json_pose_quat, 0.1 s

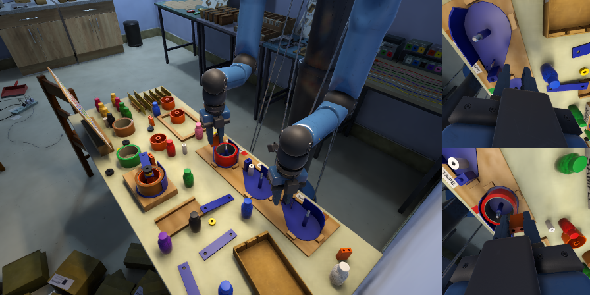R 411 -31 125, 0 0 -100, 95 -30 0, 27. L 405 282 92, 0 0 -100, 87 -50 0, 24. Base. Camera 829 532 694, -47 -59 -66, -78 62 0
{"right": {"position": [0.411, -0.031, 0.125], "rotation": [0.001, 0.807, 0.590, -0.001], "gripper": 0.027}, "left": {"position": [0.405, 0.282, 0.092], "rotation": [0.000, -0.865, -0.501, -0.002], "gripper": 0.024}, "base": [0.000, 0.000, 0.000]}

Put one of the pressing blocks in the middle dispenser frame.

{"right": {"position": [0.400, -0.019, 0.125], "rotation": [-0.001, 0.758, 0.652, 0.001], "gripper": 0.001}}
